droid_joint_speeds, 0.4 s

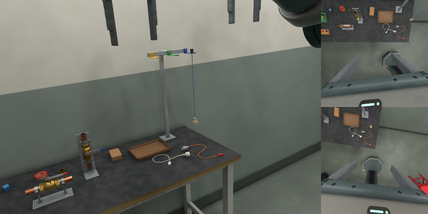R joints 115 11 -78 88 -65 106 -96, 521 30 628, 0 0 -100, 0 -100 0, 128. L joints -8 119 20 98 121 -91 26, 481 534 590, 6 -3 -100, 15 -99 4, 128. Torso joints 828. Camera -193 806 585, 86 -43 -29, -47 -88 -9

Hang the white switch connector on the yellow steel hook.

[0.00, 0.00, 0.00, 0.00, 0.00, 0.00, 0.00, 0.00, 0.18, -0.36, -0.19, 0.02, -0.30, 0.06, 0.23, 0.00, -0.001]
